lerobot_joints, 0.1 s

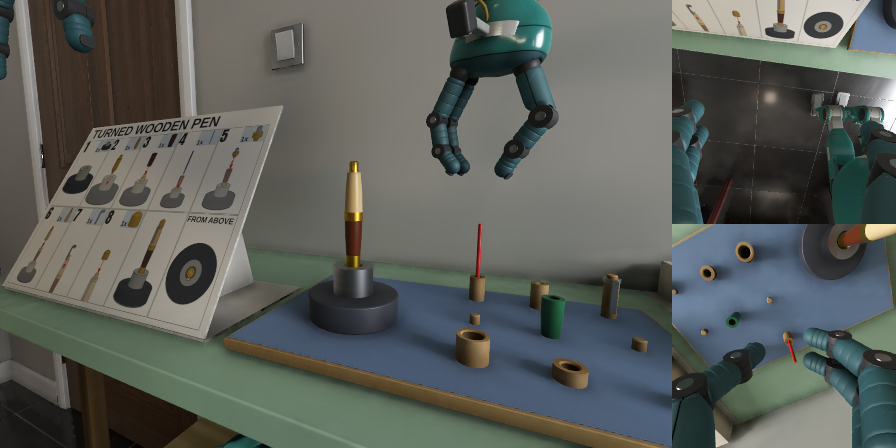R joints 145 39 -99 76 121 -78 -4, 555 21 965, 5 9 -99, 41 90 10, 32, tips 0 -25 145, 12 24 146, -12 24 146. L joints 136 113 -71 116 -60 114 -50, 351 390 1057, 0 0 -100, 0 -100 0, 126, tips 0 75 145, 12 -74 147, -12 -74 147. Torso joints 357. Head 22 7. Camera 177 34 940, 92 37 -12, 37 -93 0
{"right_j1.pos": 144.9, "right_j2.pos": 39.5, "right_j3.pos": -99.0, "right_j4.pos": 76.1, "right_j5.pos": 120.7, "right_j6.pos": -78.4, "right_j7.pos": -3.6, "right_grip.pos": 25, "right_thumb_x.pos": 0.0, "right_thumb_y.pos": -24.5, "right_thumb_z.pos": 145.1, "right_index_x.pos": 11.5, "right_index_y.pos": 24.3, "right_index_z.pos": 146.5, "right_middle_x.pos": -11.5, "right_middle_y.pos": 24.0, "right_middle_z.pos": 146.3, "left_j1.pos": 135.6, "left_j2.pos": 112.9, "left_j3.pos": -70.9, "left_j4.pos": 116.0, "left_j5.pos": -59.7, "left_j6.pos": 114.3, "left_j7.pos": -50.1, "left_grip.pos": 100, "left_thumb_x.pos": 0.0, "left_thumb_y.pos": 75.1, "left_thumb_z.pos": 145.4, "left_index_x.pos": 11.5, "left_index_y.pos": -74.0, "left_index_z.pos": 146.6, "left_middle_x.pos": -11.5, "left_middle_y.pos": -74.0, "left_middle_z.pos": 146.6, "t1.pos": 356.7, "pan.pos": 21.7, "tilt.pos": 6.8}

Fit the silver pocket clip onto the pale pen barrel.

{"right_j1.pos": 142.2, "right_j2.pos": 44.4, "right_j3.pos": -100.7, "right_j4.pos": 77.4, "right_j5.pos": 119.4, "right_j6.pos": -78.1, "right_j7.pos": -9.2, "right_grip.pos": 25, "right_thumb_x.pos": 0.0, "right_thumb_y.pos": -24.6, "right_thumb_z.pos": 145.1, "right_index_x.pos": 11.5, "right_index_y.pos": 24.7, "right_index_z.pos": 146.3, "right_middle_x.pos": -11.5, "right_middle_y.pos": 23.9, "right_middle_z.pos": 146.4, "left_j1.pos": 135.5, "left_j2.pos": 113.0, "left_j3.pos": -71.1, "left_j4.pos": 116.0, "left_j5.pos": -59.8, "left_j6.pos": 114.2, "left_j7.pos": -50.2, "left_grip.pos": 100, "left_thumb_x.pos": 0.0, "left_thumb_y.pos": 75.1, "left_thumb_z.pos": 145.4, "left_index_x.pos": 11.5, "left_index_y.pos": -74.0, "left_index_z.pos": 146.6, "left_middle_x.pos": -11.5, "left_middle_y.pos": -74.0, "left_middle_z.pos": 146.6, "t1.pos": 357.4, "pan.pos": 21.6, "tilt.pos": 6.8}
